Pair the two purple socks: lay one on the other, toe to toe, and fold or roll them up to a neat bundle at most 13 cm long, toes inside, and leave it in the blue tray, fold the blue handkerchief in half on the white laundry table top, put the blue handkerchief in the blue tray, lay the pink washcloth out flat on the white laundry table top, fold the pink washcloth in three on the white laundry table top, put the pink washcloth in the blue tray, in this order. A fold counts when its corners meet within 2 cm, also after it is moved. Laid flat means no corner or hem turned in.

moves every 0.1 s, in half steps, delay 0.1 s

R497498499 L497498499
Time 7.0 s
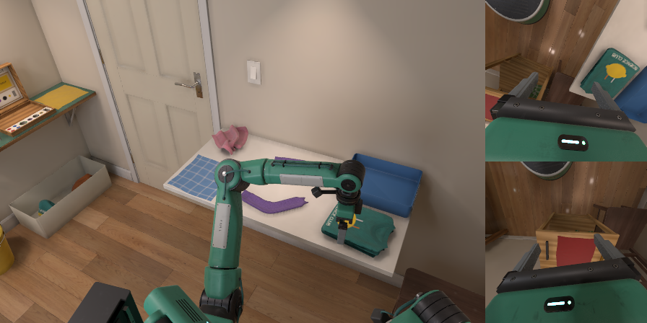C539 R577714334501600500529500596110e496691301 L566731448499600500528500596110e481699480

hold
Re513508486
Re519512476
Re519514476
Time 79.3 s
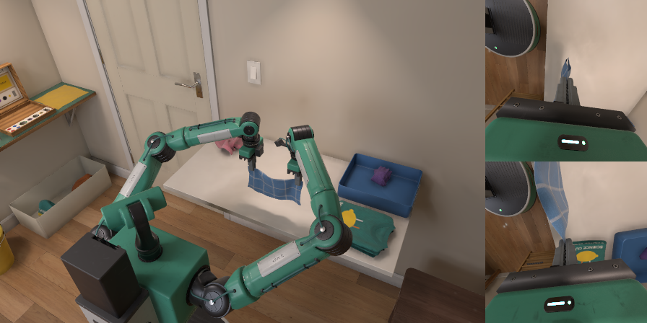C539 R542743515500600500550499586002e552713426 L497744541500600500551500586002e408715545

B521468500
B525462500
B529456500
B532451500
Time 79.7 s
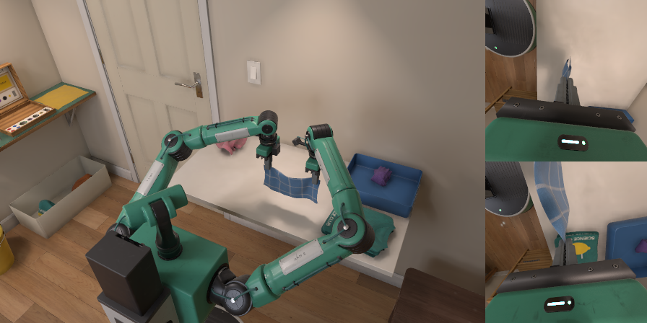C539 R562743517500600500550500586002e573713428 L518744543500600500551500586002e430715546

B534447500
B536444500
B537442499
B538441499
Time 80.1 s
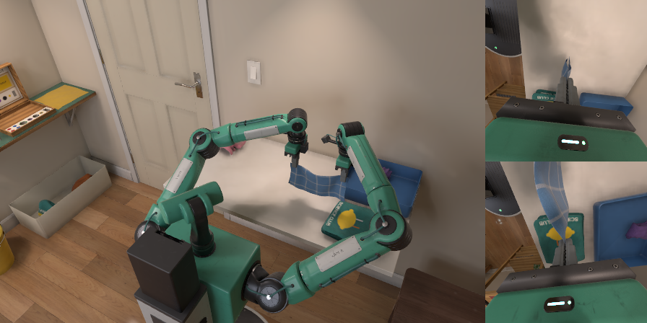C539 R591743518500600500551500586002e602713429 L547744545500600500551500586002e458715548

B537442500
B537444500
B535447500
B532451500
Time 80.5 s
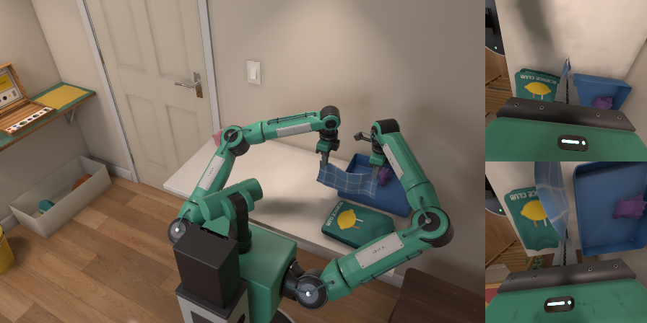C539 R620743520500600500551500586002e630713431 L576744547500600500551500586002e487715550

B528456500
B524462499
B520468499
B516475500
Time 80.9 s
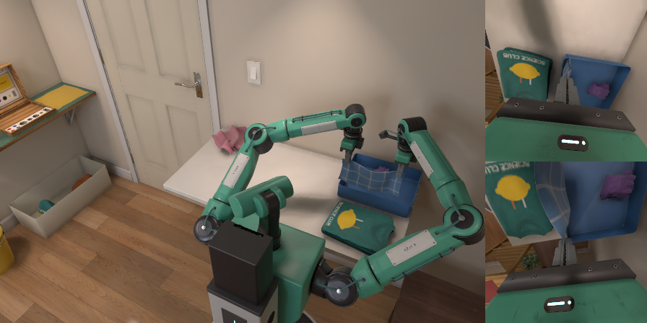C539 R640743521500600500551500586002e650713432 L596744548500600500551500586002e507715552

B511484500
B506492500
hold
hold
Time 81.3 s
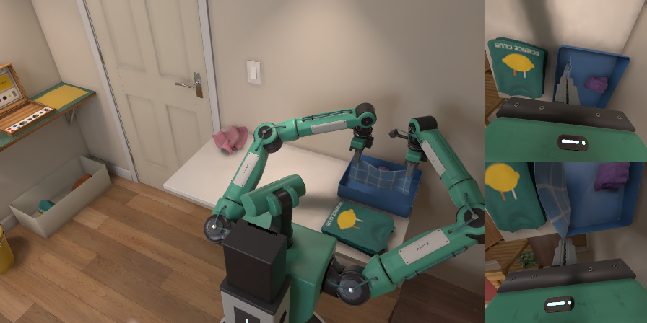C539 R646743522500600500551500586002e656713433 L601744548500600500551500586002e512715552

hold
hold
hold
hold
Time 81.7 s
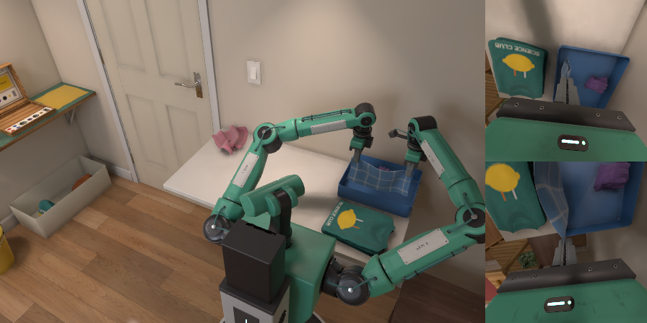C539 R646743522500600500551500586002e656713433 L601744548500600500551500586002e513715552

hold
hold
hold
hold
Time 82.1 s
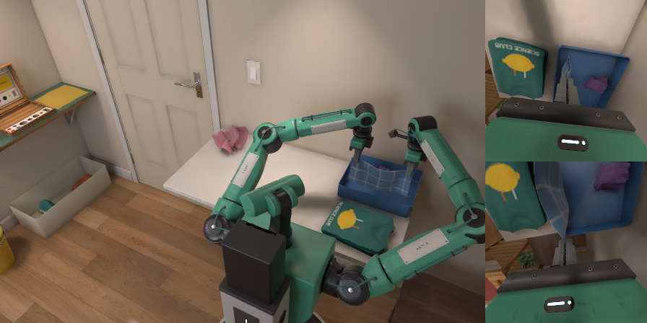C539 R646743522500600500551500586002e656713433 L601744548500600500551500586002e513715552

hold
hold
hold
hold
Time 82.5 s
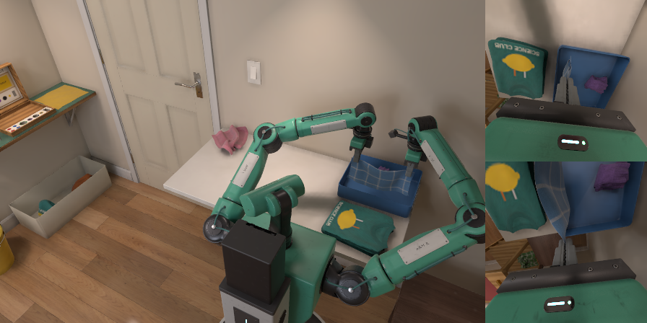C539 R646743522500600500551500586002e656713433 L601744548500600500551500586002e513715552

hold
hold
hold
hold
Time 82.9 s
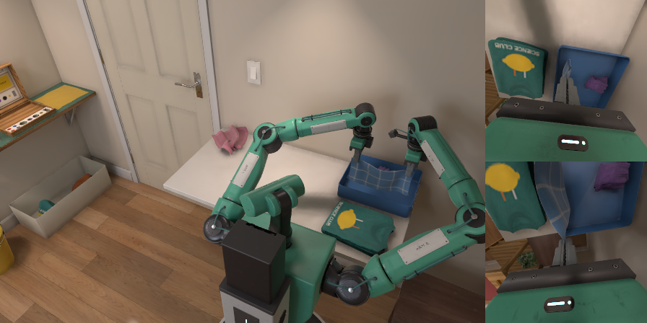C539 R646743522500600500551500586002e656713433 L601744548500600500551500586002e513715552

hold
hold
hold
hold
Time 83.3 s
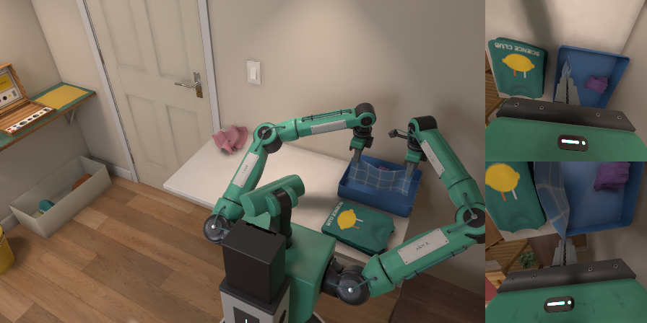C539 R646743522500600500551500586002e656713433 L601744548500600500551500586002e513715552

hold
hold
R493532499500498500500 L491532496499498498500
R491566500500496500500 L487566493499496498500
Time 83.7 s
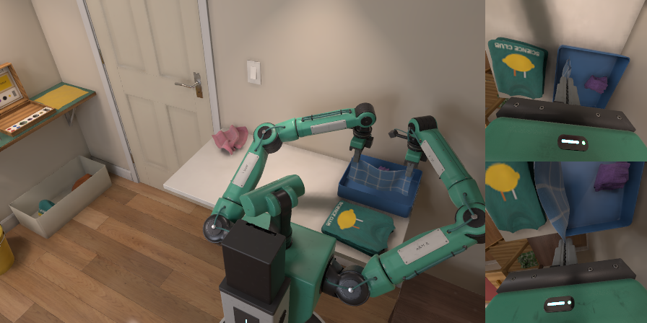C539 R645746522500600500550500587002e657714433 L601746548500600500550500586002e512716554

R491580500 L490580494e487534532
R495576498 L495576498e493530524
R502564508 L502564508
R511554524 L511554524
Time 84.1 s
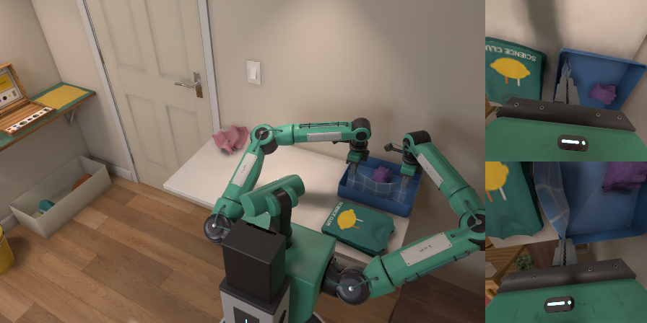C539 R645762523500600500549500587002e660720432 L600763548500600500549500587002e509723559

R520550537e502512533 L520552537
R523552542 L523552542
R524554544 L524552544
R524554544 L524552544
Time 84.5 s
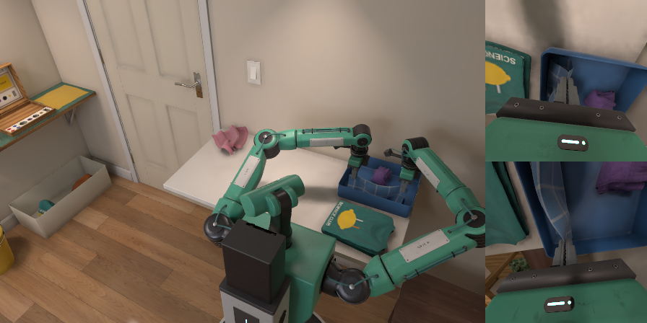C539 R650774532500600500549500587002e661723439 L605775557500600500549500587002e513731561

R523552542 L523552542e523534501
R522550541 L522552541e524530498
R521548539 L520548541
R520544537500500500510 L518542538500500500510
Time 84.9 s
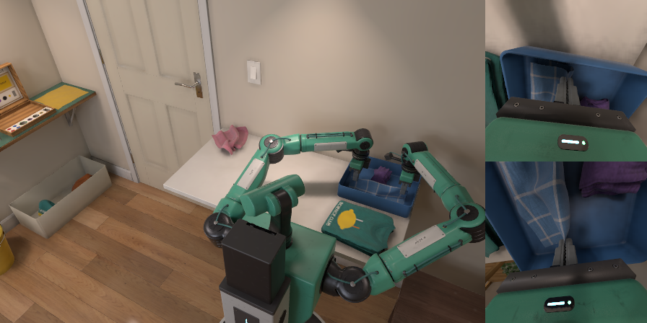C539 R655786541500600500549500587002e661728448 L610787566500600500549500587002e518738561

R514528526 L512526527
R507508517501500497515 L508506514502500499513
R503494510 L502496508
R502490508502500499504 L502492508502500499503
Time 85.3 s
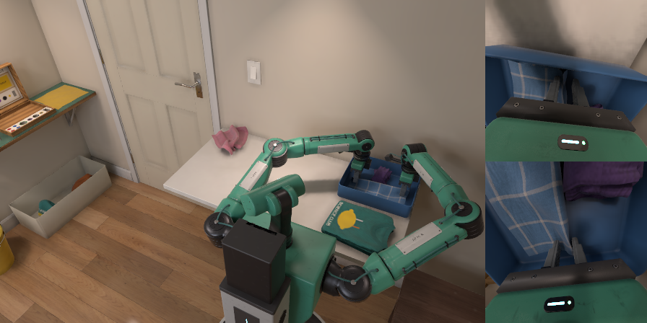C539 R658789545501600500549500587024e661730452 L613790570500600500549500587025e520740561

R501478506 L504480507
R499460503 L503460501
R495436491500500500500e488474499 L495436491
R493416479e487466489 L485418481
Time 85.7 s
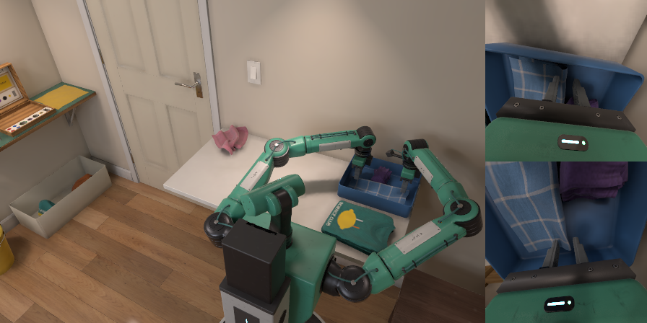C539 R658782546500600500549500587028e659727452 L613783571500600500549500587028e522737559

R491404466e489466476 L480406472e493452483
R491408462 L479408468e492452481
R493442474 L486442478
R495480491 L494480492
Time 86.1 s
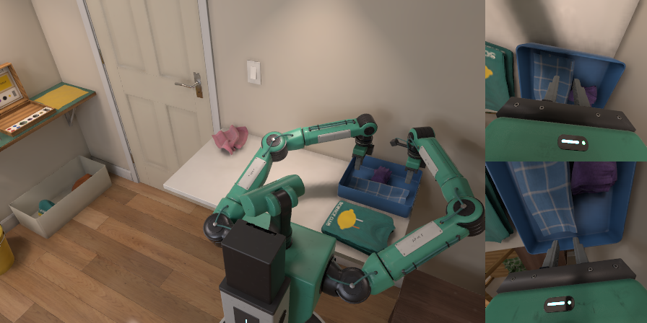C539 R657764539500600501549499587028e658720446 L610765565500600501549499587028e519728556

hold
hold
hold
hold
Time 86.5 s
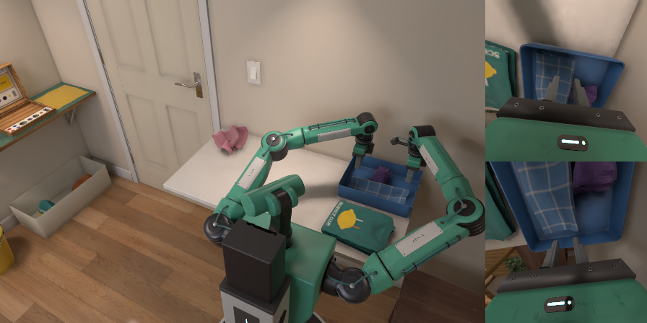C539 R657765539500600500549500587028e658720447 L610765565500600500549500587028e519728556

L496496500
R497496499 L496496500
hold
hold
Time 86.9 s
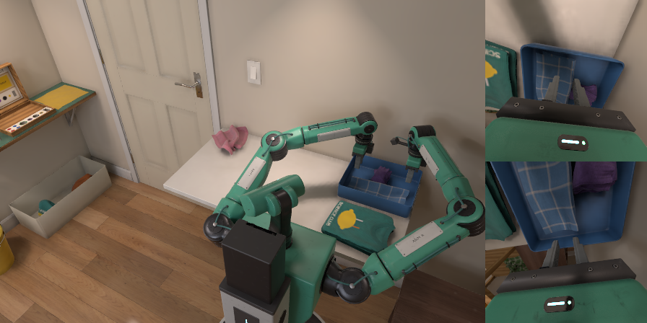C539 R657764539500600500549500587028e658720446 L610765565500600500549500587028e519728556

hold
L496532497500500500487
L495564496500500500478
L496580497e494540523
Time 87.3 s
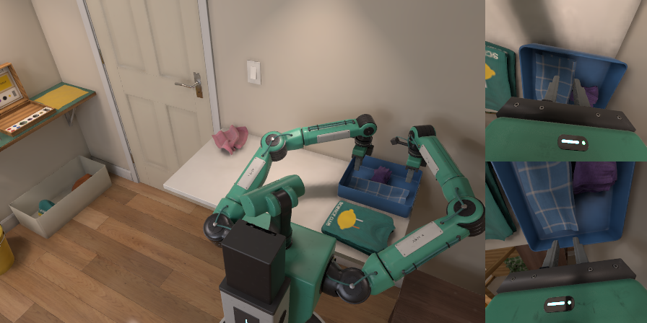C539 R657764539500600500549500587028e658720446 L610772565500600501549500587008e518731558

L496574497499500498492e497534520
R496498497 L498562501e500528513
L503546505
L504530507
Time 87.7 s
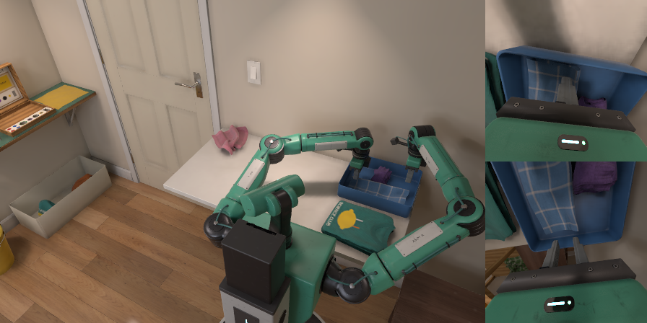C539 R657764539500600500549500587028e658720446 L610785565500600500549500587000e517736561

L503520510
L503514510
L506510511
L504504512500500500500
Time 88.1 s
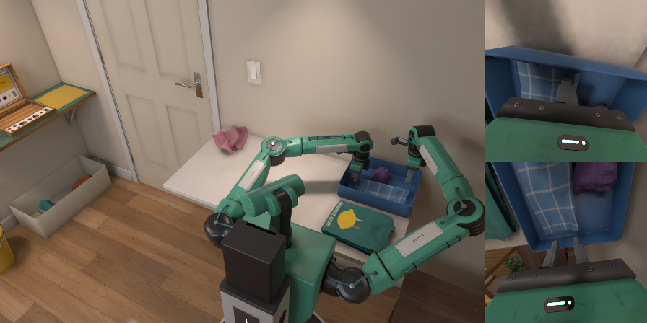C539 R657764539500600500549500587028e658720446 L611790568500600500549500587000e519740561

L504502512
L503502514
L503504514
L503504510
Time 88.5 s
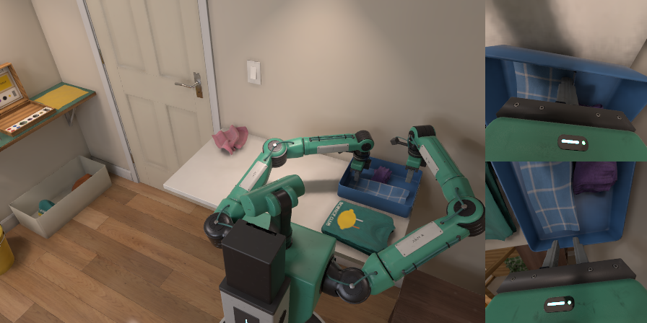C539 R657764539500600500549500587028e658720446 L613791571500600500549500587000e520741561

L502504508
L501504506
L500504504
L499502503
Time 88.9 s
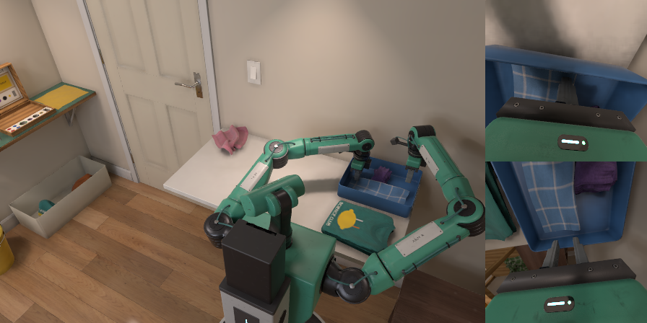C539 R657764539500600500549500587028e658720446 L613792572500600500549500587000e521742561

L499498503
L498488501
L497476499500500500510
L496462497500500500506
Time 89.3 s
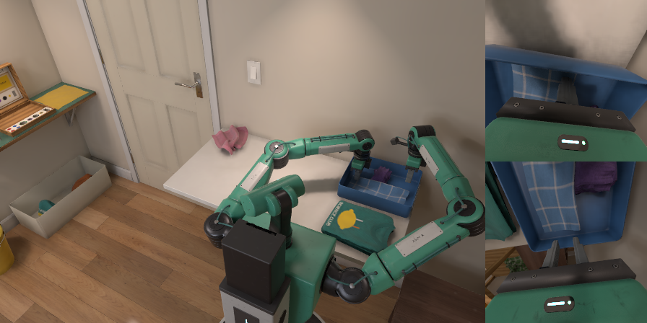C539 R657764539500600500549500587028e658720446 L614790573500600500549500587007e522742560

L495452496500500500509
L493436490e503466485
L489420483500500500528
L487412480
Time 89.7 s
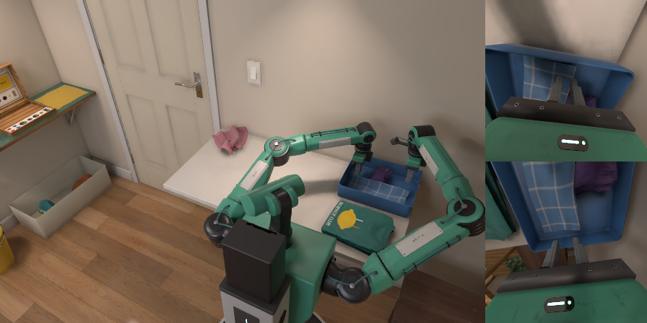C539 R657764539500600500549500587028e658720446 L613779572500600500549500587026e522737558

L486420483
L491450491
L495482496
hold
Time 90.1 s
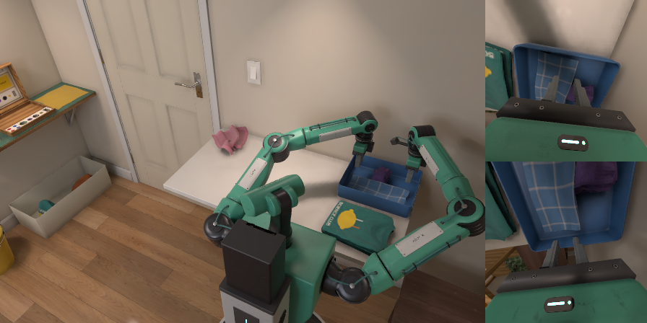C539 R657764539500600500549500587028e658720446 L611766569500600500549500587030e521730555

hold
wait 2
R456498519500508500503 L463498524500510500500e468498521
R414498539500516500504 L429498549500518500500e435498544
R392498549499518498500 L409496567500520500500e420502550
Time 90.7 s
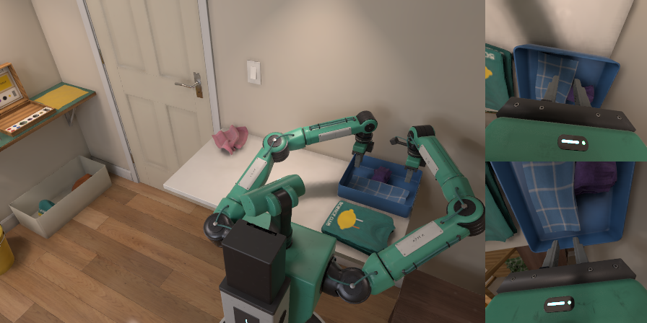C539 R651765541499600500553500585032e655718451 L607766572500600500553500585030e514729560

R396498547499518498503 L413498562500522500500e426506544
R400500542500518500500 L418498558500522500500e429508541
R399500545500518500500 L416498559500522500500e427510537
R398498546500518500500 L415498562501522502500e430510531
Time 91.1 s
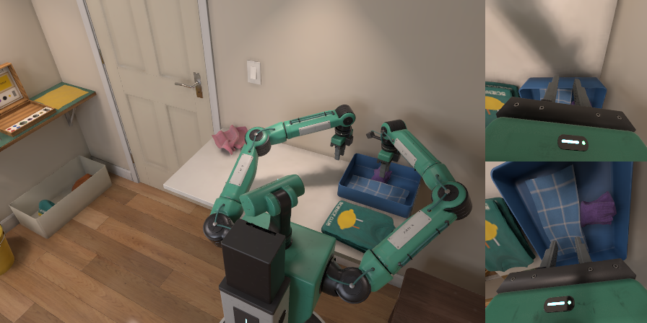C539 R629765551500600500564500577035e646714462 L588766585501600500566500575030e497730569

R398498546500518500505 L415498562499522503500e435510526
R399500545503518501500 L416498559498522501500e435512523
R402500546503520501500 L418498558500522500500e436514521
R401500544500520500500 L419496560501520502500e441514516
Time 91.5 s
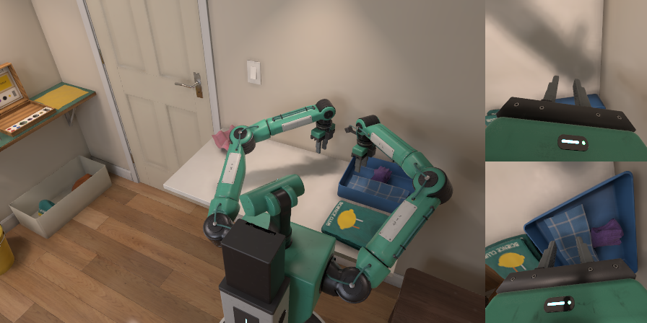C539 R610765561500600500572500569040e638711472 L572766597500600499576500565030e485731573

R399498545500518500505 L417496561501520502500e444512514
R399500545500518500500 L419498560500522500500e445512511
R399500545502518499500 L419498560500522500500e446512509
R401500544502518499500 L419496560501522502500
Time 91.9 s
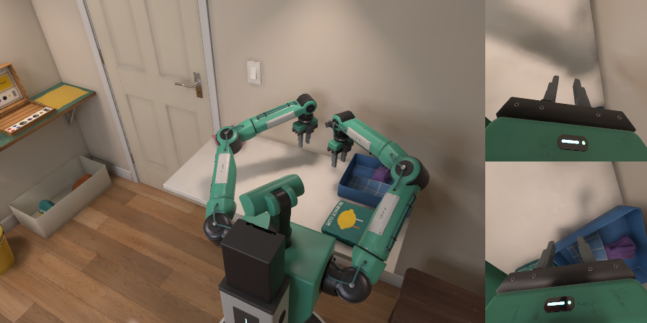C539 R585765572500600499583500556045e619709488 L552766611501600500587500550030e468734576

R401500544501518502505 L416496559501522502500
R403500543501518502500 L418498558501520502500
R409500542502516499500 L425498554501520502500e464508501
R443498524502510499500 L453498532
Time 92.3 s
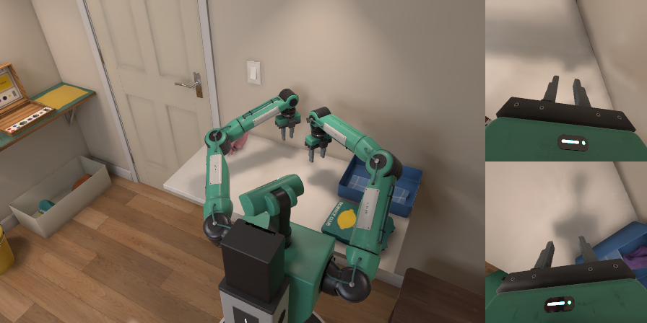C539 R564765582500600499590500545050e601711499 L534766624500600500594500535030e457737577

R482498505 L487496509500504500500
hold
L504496495
hold
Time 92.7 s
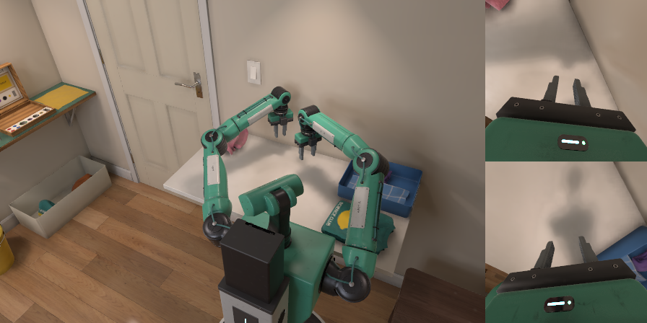C539 R559765584501600500591500542050e599712500 L531766627500600499595500531030e457736577

hold
hold
R504500498 L503498496
hold
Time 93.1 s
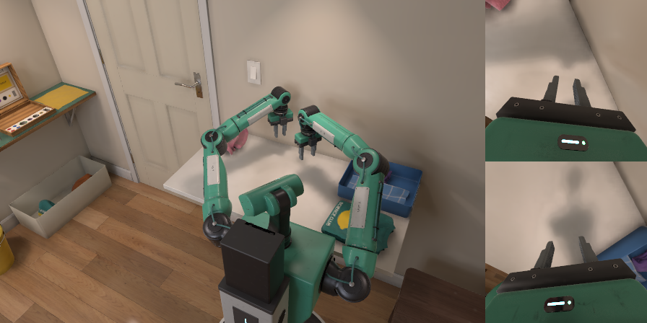C539 R559765584501600500591500542050e599712500 L530766627500600499595500532030e457736577

hold
hold
hold
B499505500
B498514500
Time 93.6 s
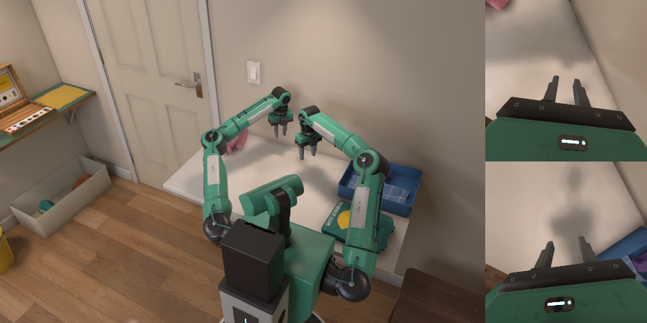C539 R559766584501600500591500542050e599712500 L530766627500600500595500532030e456737577

B498524500
B497534500
B495543500
B494550500
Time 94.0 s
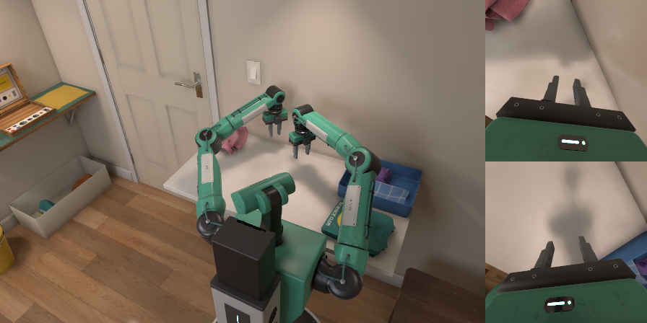C539 R549766589500600500591500542050e586712506 L520766632500600500595500532030e443737583

B494556500
B493561500
B493566500
L499498498 B493568500
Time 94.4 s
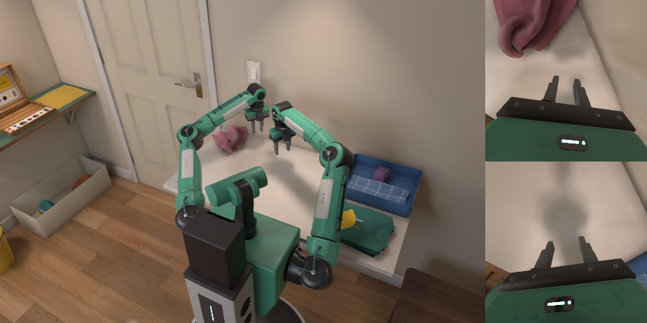C539 R526766598500600500591500542050e562712516 L496766641500600500595500531030e419737593

B492569500
B492568500
B493565500
B493561500
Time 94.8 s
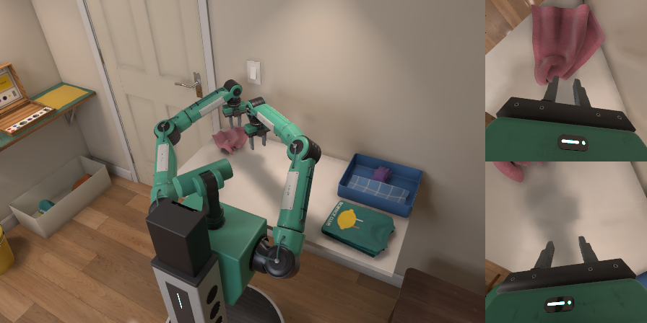C539 R498766610501600500591499542050e535712527 L469766653500600500595500532030e392736604

B493555500
B494549500
B496542500
B497533500
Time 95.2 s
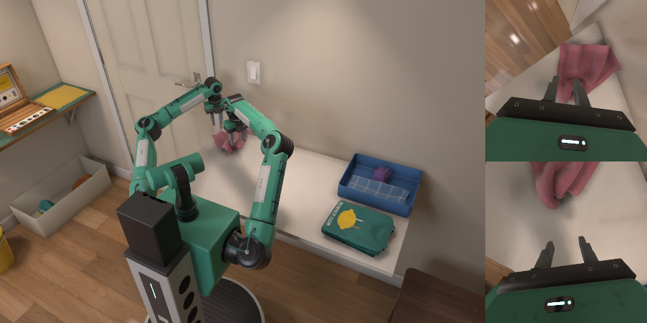C539 R479766618501600500591499542050e519712534 L450766661501600499595500531030e376736611

B497523500
B498514500
hold
hold
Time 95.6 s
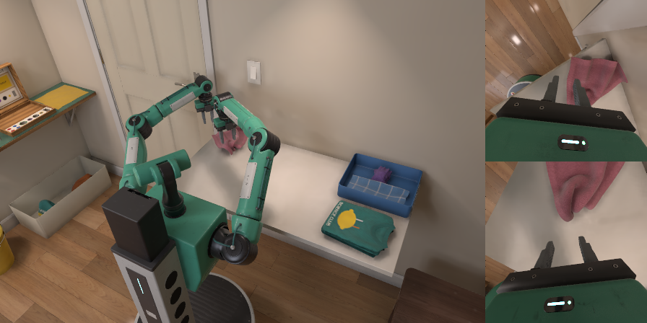C539 R468765622501600500591499542050e509712538 L439766665501600500595500531030e366736615

hold
hold
hold
R499524514512508505500 L514532506501500497500
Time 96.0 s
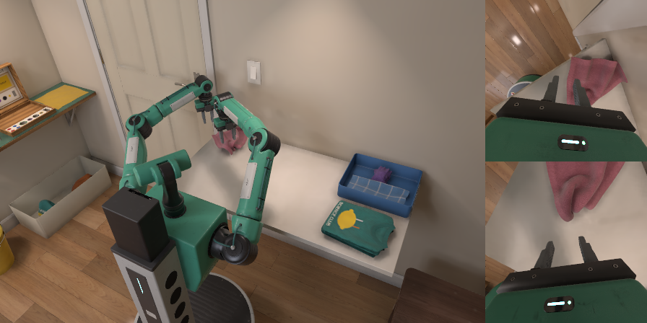C539 R469766622501600500591500542050e508712538 L440766665500600500595500531030e366737615

R498550530521516509497 L529568512503498496500
R500564534523518508500 L533586514503498496500
R498560526520514507500 L525578512e509534509
R498560513512508505500 L514568504
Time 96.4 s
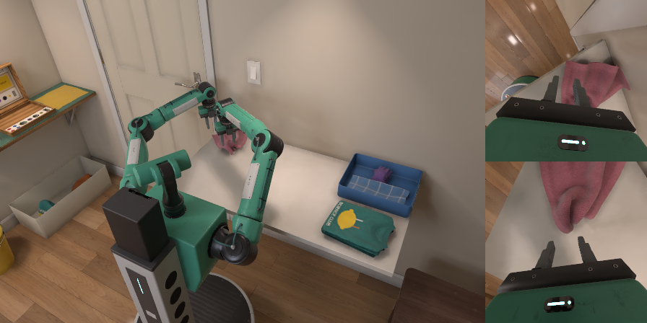C539 R468776628496599513595499532047e513715538 L445780668502600501595497533030e368744618

R501558502 L506560499
R499546498 L501548497
R501532497 L499532498
R500514496 L501512497
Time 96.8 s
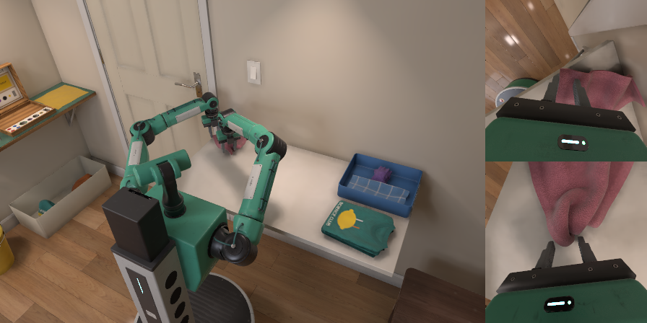C539 R468788630495599516595500530047e515719540 L446793669503600501595497533030e367749619

hold
hold
L499502498
R502498499500500500487 L499502498499500498492
